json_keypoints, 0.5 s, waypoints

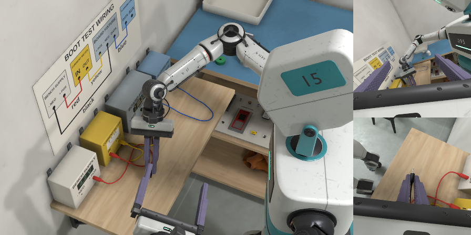R 498 -117 60, 0 54 -84, 100 -1 0, 11. L 379 145 402, -5 -100 -7, -95 7 -32, 128. Camera 279 835 1427, 9 -65 -75, -99 -12 -1
{"right": {"points": [497.9, -182.5, 160.5, 482.8, -117.0, 59.9, 514.0, -117.3, 59.8]}, "left": {"points": [385.0, 264.4, 410.2, 308.5, 150.3, 378.5, 448.5, 139.5, 425.2]}}

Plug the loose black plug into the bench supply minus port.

{"right": {"points": [510.8, -127.3, 174.6, 538.9, -67.6, 73.9, 555.6, -78.9, 73.9]}, "left": {"points": [384.8, 264.6, 410.5, 308.4, 150.4, 378.8, 448.4, 139.7, 425.6]}}
